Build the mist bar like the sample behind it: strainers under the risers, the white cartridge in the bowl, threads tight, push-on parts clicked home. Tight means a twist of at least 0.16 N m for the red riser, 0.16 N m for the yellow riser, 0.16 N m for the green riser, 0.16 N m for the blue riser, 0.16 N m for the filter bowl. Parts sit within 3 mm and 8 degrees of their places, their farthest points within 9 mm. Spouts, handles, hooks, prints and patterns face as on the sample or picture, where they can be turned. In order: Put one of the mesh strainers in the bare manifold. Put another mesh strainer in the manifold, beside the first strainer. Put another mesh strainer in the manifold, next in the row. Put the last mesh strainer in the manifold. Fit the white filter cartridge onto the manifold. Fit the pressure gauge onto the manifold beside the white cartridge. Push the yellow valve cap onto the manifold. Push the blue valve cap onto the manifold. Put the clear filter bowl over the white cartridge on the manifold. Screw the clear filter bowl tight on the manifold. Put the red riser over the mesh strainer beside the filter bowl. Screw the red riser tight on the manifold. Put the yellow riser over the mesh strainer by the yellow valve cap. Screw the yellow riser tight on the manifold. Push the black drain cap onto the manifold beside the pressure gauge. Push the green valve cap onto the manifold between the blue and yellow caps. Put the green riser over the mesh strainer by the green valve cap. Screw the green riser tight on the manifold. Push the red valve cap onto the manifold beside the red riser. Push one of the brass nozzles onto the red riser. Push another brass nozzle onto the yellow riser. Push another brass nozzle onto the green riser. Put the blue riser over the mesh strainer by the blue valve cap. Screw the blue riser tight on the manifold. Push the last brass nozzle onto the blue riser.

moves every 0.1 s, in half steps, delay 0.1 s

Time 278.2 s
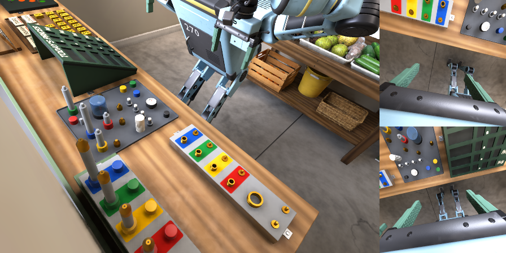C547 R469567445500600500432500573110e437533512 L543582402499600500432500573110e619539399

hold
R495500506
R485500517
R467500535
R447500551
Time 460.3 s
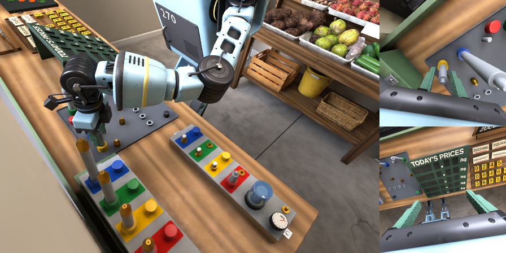C547 R408551461500600499432500573110e391532528 L451628351500600500505500600036e527580368

hold
L500500500500500500475
hold
hold
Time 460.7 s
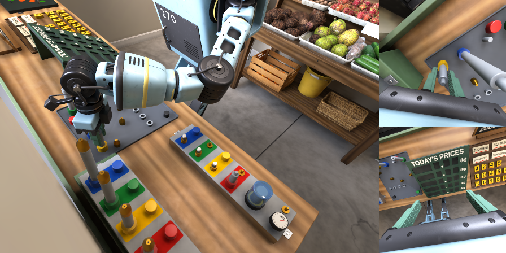C547 R408551461500600499432500573110e390532528 L452628351500600500505500600020e527580368

hold
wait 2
L500486500
L500472500
L506456501500498500500
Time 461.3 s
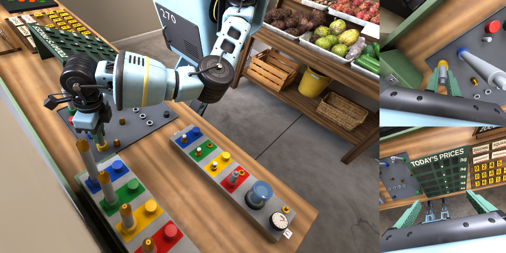C547 R408551461500600499432500573110e390532528 L452626351499600500505500600018e527579368

L516448504500494500500
L546450506500482500500
L577462508500472500500e576488478
L594474505502466501500e593492480
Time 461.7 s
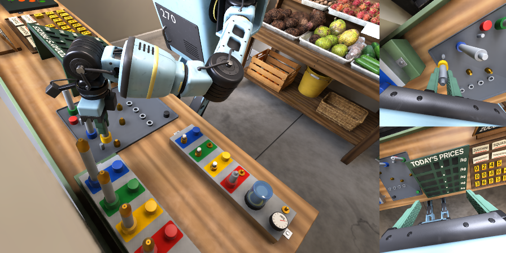C547 R408551461500600499432500573110e390532528 L461616352499600500493500600018e536576365

L599480504502464501500
L598488501501462498500
L598490498501462498500
L596492493501464498500
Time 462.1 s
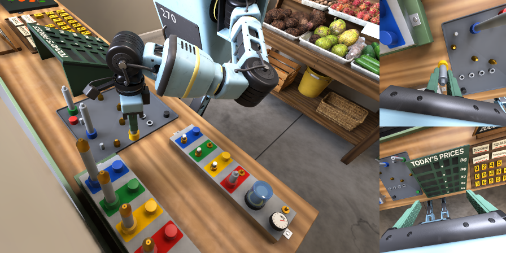C547 R408552461500600499432500573110e390532528 L482612352499600500466500594018e556575363

L596492488503464499500
L594494483501464498500
L593494480500462500500
L593496476500462500500
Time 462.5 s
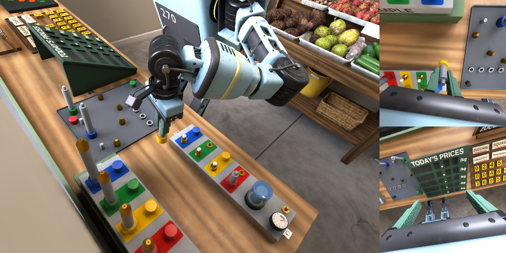C547 R408551461500600499432500573110e391532528 L502611349499600500442500582018e576573365

L592496473500464500500
L591496468500464500500
L590496465501464498500
L588498460501464498500
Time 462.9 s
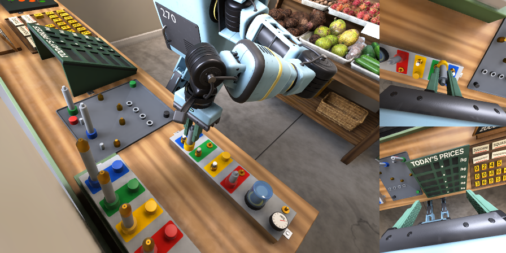C547 R408551461500600499432500573110e391532528 L522610343499600500422500563018e592568371

L582500459500466500500
L563504465500474500500
L541508476500482500500
L520512488
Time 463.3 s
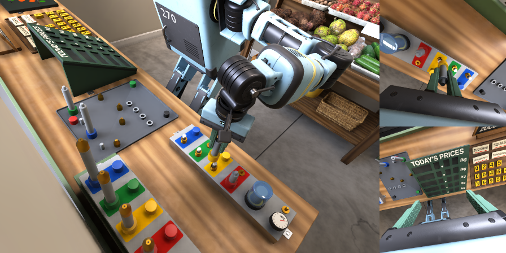C547 R408551461500600499432500573110e391532528 L535611336499600500411499546018e600565376

L506510496
L500508500
L499506502
hold
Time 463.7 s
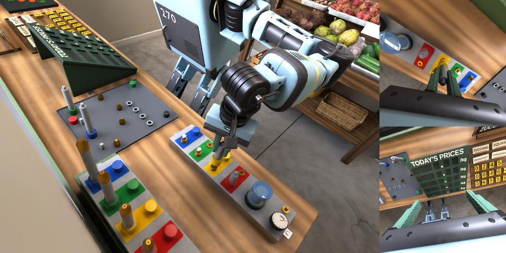C547 R408551461500600499432500573110e390532528 L536613335499600500411499545018e601565377

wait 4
L498502499
L498506499
L500508500
L500510500
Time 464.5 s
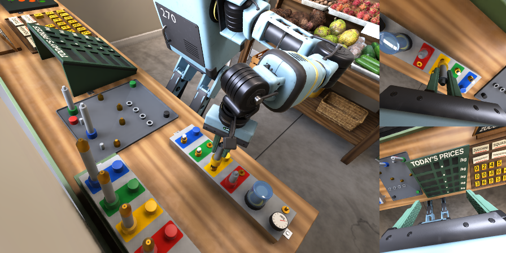C547 R408551461500600499432500573110e391532528 L536614335499600500411499545018e601565377

L500512500
L500512500
L500512500
L500512500
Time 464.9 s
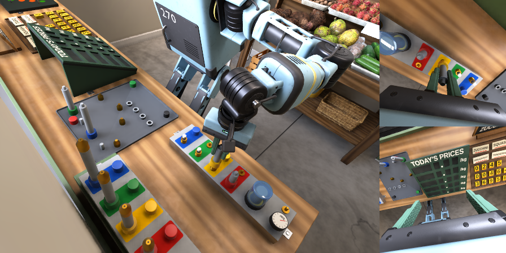C547 R408551461500600499432500573110e391532528 L536616335499600500411499545018e601565377

L500514500
L500514500
L500512500
L500510500
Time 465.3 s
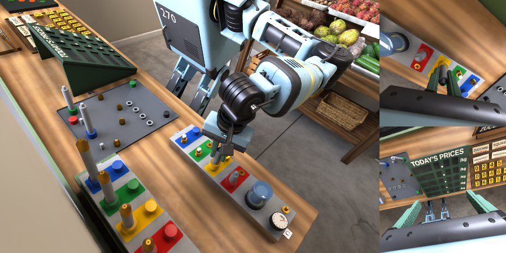C547 R408551461500600499432500573110e391532528 L536619335499600500411499545018e601566377

L500508500
hold
hold
hold
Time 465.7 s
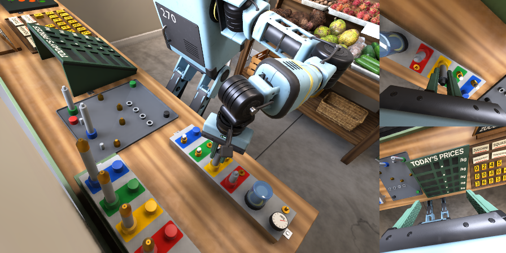C547 R408551461500600499432500573110e391532528 L536620335499600500411499545018e601566377

L500502500500528500500
L500502500500560500500
L500502500500586500500
L500502500500600500500
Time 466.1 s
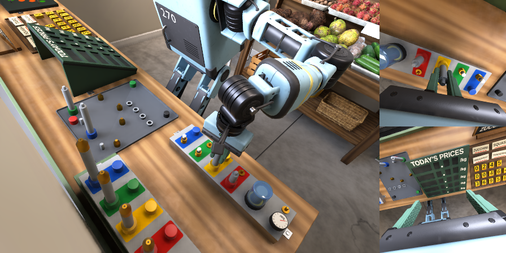C547 R408551461500600499432500573110e391532528 L536620335499600500427499569018e601566377

L498502499500606500500
L498502499500608500500
L500502500500608500500
L500502500500610500500
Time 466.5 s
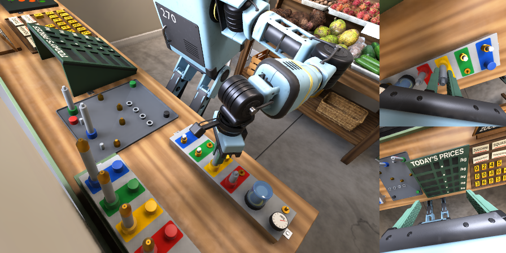C547 R408551461500600499432500573110e391532528 L536620335499600500507500600018e601566377

L500502500500610500500
L500502500500608500500
L500502500500608500500
L500502500500608500500
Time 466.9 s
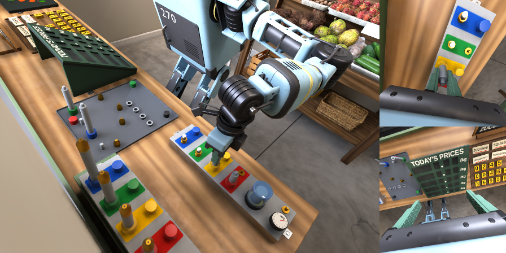C547 R408551461500600499432500573110e391532528 L536620335499600500570501572018e601566377

L500502500500608500500
L500502500501608498500
L500502500501610498500
L500502500500606500500
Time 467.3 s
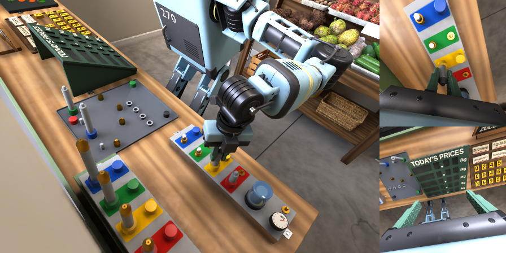C547 R408551461500600499432500573110e391532528 L536620335499600500599501490018e601566377

L500502500500592500500
L500502500501574498510e499496497
L500502500501544498509
L498500499500516500500
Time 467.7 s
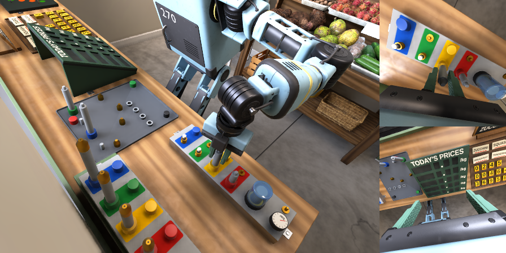C547 R408551461500600499432500573110e391531528 L536620335499600500580500440027e601566377

L500502500
L500500500500494500500
L501500498500470500500
L500500500500442500500
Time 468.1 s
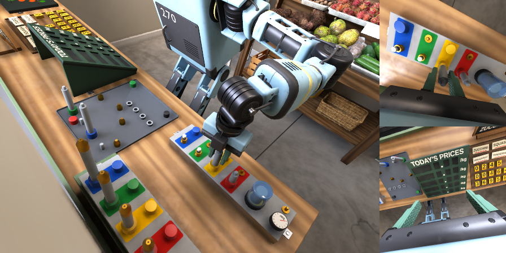C547 R408551461500600499432500573110e391532528 L536621335499600500585500447027e601566377

L500500500500416500500
L500500500500398500500
L500500500500392500500
L500500500500390500500
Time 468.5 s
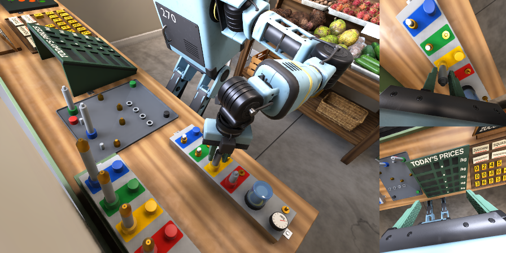C547 R408551461500600499432500573110e391532528 L536621335499600500599501513027e601566377

L500500500498390499500
L500500500498390499500
L500500500500390500500
L500500500500390500500
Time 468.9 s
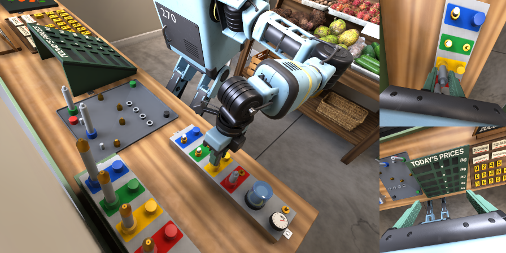C547 R408551461500600499432500573110e391532528 L536621335499600500566501575027e601566377

L500500500500390500500
L500500500500390500500
L500500500500390500500
L500500500500392500500
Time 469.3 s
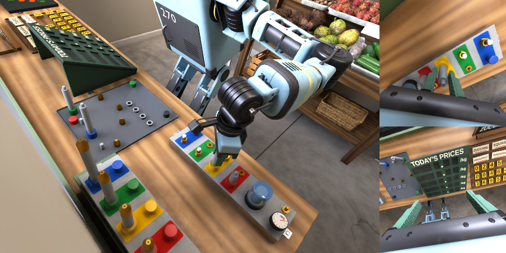C547 R408551461500600499432500573110e391532528 L536621335499600500481500598027e601566377

L500500500500390500500
L500500500500390500500
L500500500500390500500
L500500500500390500500e503494499
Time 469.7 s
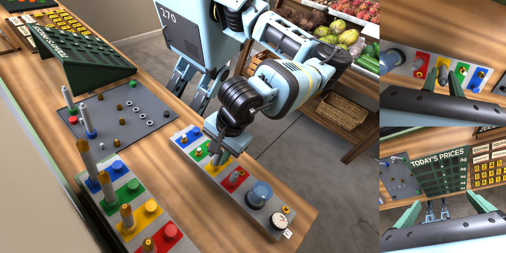C547 R408551461500600499432500573110e391532528 L536621335499600500422499562027e601567377

L500500500500390500500
L500498500500390500500
L500502500500390500500
L500500500500390500500
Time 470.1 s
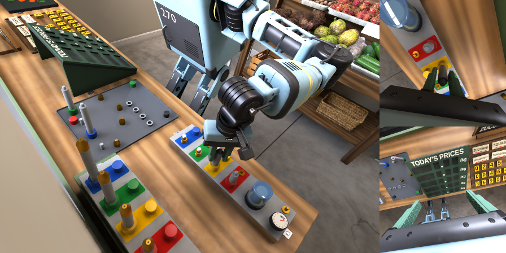C547 R408551461500600499432500573110e391532528 L536621335499600500401499486027e601566377

L500500500500390500500
L500500500500390500500
L500500500500390500500
L500500500500394500500
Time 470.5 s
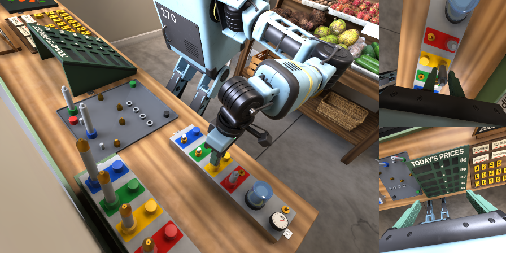C547 R408551461500600499432500573110e391532528 L536621335499600500451500413027e601566377

L500500500500406500500
L500500500498424499500
L500500500498456499500
hold
